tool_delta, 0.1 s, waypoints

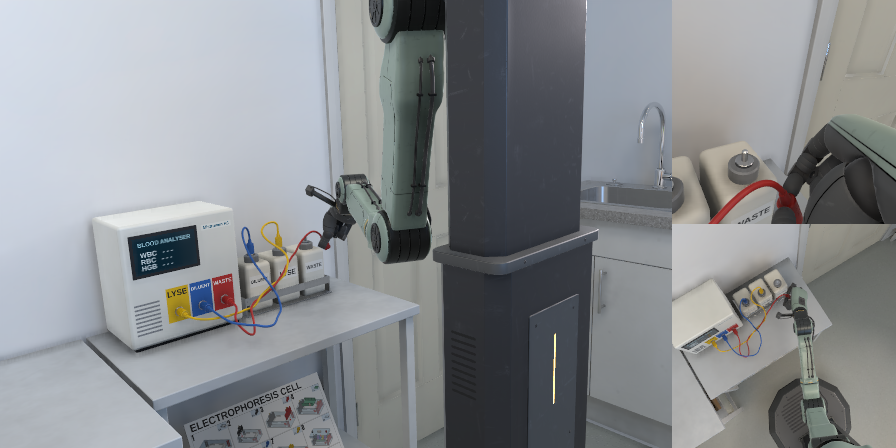R -56 391 1590, -43 88 22, 23 -13 96, 3, tips 22 42 128, 24 74 130, 8 54 76, -14 52 68. Base. Camera 550, -1 21 98, 100 5 0

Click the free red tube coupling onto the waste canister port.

R514522482495523510498t503523486i505476485m500499501r500500500 B500500500
